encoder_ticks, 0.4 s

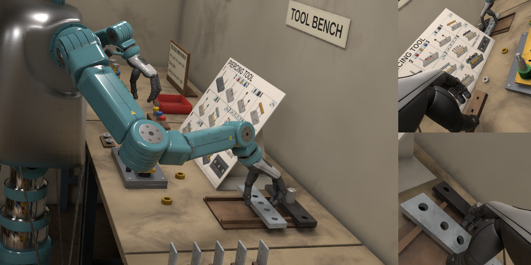R joints 27 56 -23 94 41 -60 30, 530 -433 859, 0 0 -100, 99 -17 0, 58, tips 15 10 124, 24 83 125, 6 83 125. L joints 53 51 -48 136 56 -80 30, 401 141 986, 1 0 -100, -76 64 -1, 34, tips 15 -22 125, 24 -71 125, 6 -71 125. Torso joints 314. Base. Camera -370 -1679 1520, 46 83 -31, 89 -44 12
2360,2683,1786,3115,2515,1364,2390,58,15,10,124,24,83,125,6,83,125,2650,2626,1505,3600,2680,1139,2392,34,15,-22,125,24,-71,125,6,-71,125,314,0,0,2048

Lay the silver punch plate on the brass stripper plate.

2356,2679,1784,3109,2510,1373,2389,52,15,15,124,24,79,125,6,79,125,2650,2626,1505,3599,2680,1139,2392,34,15,-23,125,24,-71,125,6,-71,125,314,0,0,2048
